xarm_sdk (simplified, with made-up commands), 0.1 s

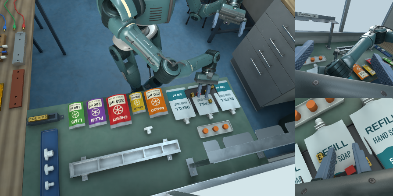R 503 -30 67, 44 -47 -76, -74 -67 0, 32. L 389 138 341, 42 -90 -7, -90 -43 2, 110. Base. Camera 545 -582 879, -26 35 -90, 70 71 8
right.set_servo_cartesian([502.5, -30.1, 66.7, -179.7, -40.1, -47.8])
right.set_gripper_position(246)
left.set_servo_cartesian([389.3, 137.6, 341.4, 164.0, -85.8, -48.7])
left.set_gripper_position(850)
base.move(0.0, 0.0, 0.0)

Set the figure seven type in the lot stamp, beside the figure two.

right.set_servo_cartesian([502.2, -30.0, 67.1, -179.7, -40.1, -47.8])
left.set_servo_cartesian([389.0, 138.0, 341.5, 164.2, -85.8, -48.9])
base.move(-7.6, 29.4, 2.4)
